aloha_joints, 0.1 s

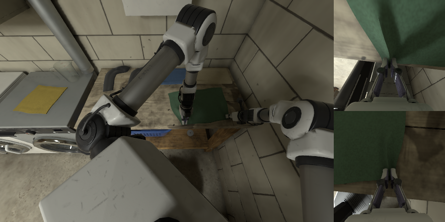R joints 105 -22 72 77 -20 -102, 674 24 882, 31 40 -87, 79 -61 0, 5. L joints 117 0 115 44 -15 8, 434 210 881, -15 -19 -97, 79 -61 -1, 5. Torso joints 751. Camera 106 50 1550, 39 38 -84, 70 -72 0
[2.042, 0.006, 2.003, 0.775, -0.262, 0.135, 0.06, 1.826, -0.376, 1.251, 1.349, -0.357, -1.775, 0.05, 0.751]

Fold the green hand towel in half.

[2.081, 0.017, 2.033, 0.750, -0.265, 0.151, 0.02, 1.862, -0.383, 1.280, 1.353, -0.366, -1.769, 0.04, 0.751]
